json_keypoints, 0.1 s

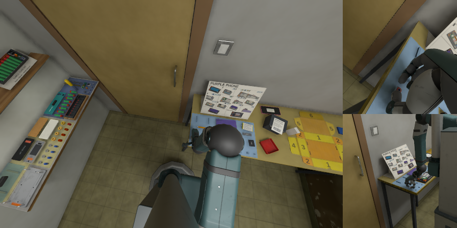R 58 467 7, 1 0 -100, 1 100 0, 8, tips 17 30 107, 18 64 108, 6 43 74. Base. Head 100 66. Camera -71 232 908, -7 40 -91, 98 18 0
{"arm": {"points": [56.6, 467.1, 127.1, 57.4, 452.5, 7.2, 57.8, 480.9, 7.1], "thumb": [17.4, 30.0, 106.6], "index": [18.0, 63.5, 108.2], "middle": [5.8, 43.3, 73.8]}, "base": [0.0, 0.0, 0.000], "head": [1.752, 1.151]}

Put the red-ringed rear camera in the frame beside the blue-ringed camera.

{"arm": {"points": [56.7, 466.9, 126.4, 57.1, 452.1, 6.4, 57.6, 480.7, 6.3], "thumb": [17.4, 30.3, 106.5], "index": [18.0, 63.4, 108.1], "middle": [6.3, 43.3, 73.4]}, "base": [0.1, 0.0, 0.000], "head": [1.749, 1.150]}
